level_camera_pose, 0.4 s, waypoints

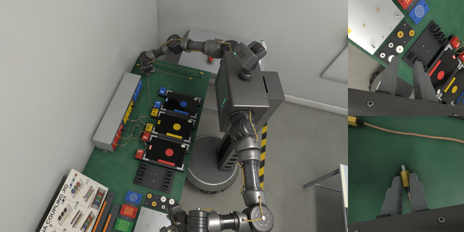R -145 1459 1260, -6 90 42, 99 0 15, 12. L 32 1190 169, -35 88 33, -23 -42 88, 22. Base. Camera 1475, 4 86 51, 100 -5 0
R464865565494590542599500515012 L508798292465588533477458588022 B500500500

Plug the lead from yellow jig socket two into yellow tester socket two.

R464855564493591541599500516000
